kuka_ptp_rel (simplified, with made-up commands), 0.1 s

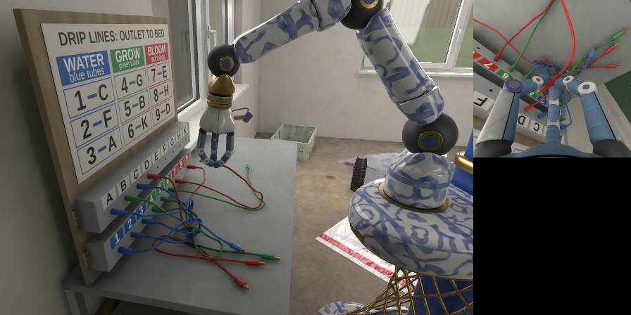R joints 38 30 34 92 -21 57 -82, 560 -129 205, 12 -5 -99, 12 99 -3, 7, tips 0 -15 146, 7 8 145, -6 7 143. Torso joints 513. Base. Camera 632 582 529, -17 -90 -40, -98 18 0

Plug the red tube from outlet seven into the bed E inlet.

PTP_REL {A1 -0.56, A2 1.57, A3 -0.38, A4 -2.43, A5 -0.44, A6 0.93, A7 -0.32}
GRIP(0.0)
